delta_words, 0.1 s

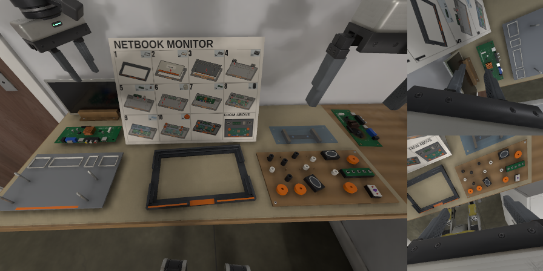R 231 142 210, 0 100 0, 100 0 -7, 110. L -300 188 395, 5 100 8, -54 10 -84, 38. Base. Head 4 47. Camera 1254, 0 73 68, 100 0 0

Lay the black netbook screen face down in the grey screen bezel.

R right 0 L left 51 down 15 away 7 tipaway 2 ccw 19 tipright 1 close 9 B500500500
